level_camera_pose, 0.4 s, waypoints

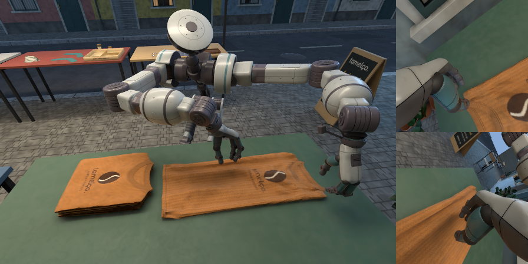R 114 575 582, 5 94 -35, 87 13 47, 41, tips 22 27 153, 30 89 154, 6 89 154. L 476 577 462, -4 94 34, -12 -34 93, 42, tips 21 -27 153, 30 -89 155, 6 -89 155. Base. Camera 690, -1 60 80, 100 2 0
R528644395505594465587513547041t500500500i500500500m500500500 L619644365496594534488466593042t500500500i500500500m500500500 B500500500

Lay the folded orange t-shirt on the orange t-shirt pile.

R534643410500600497599500516041i499499500
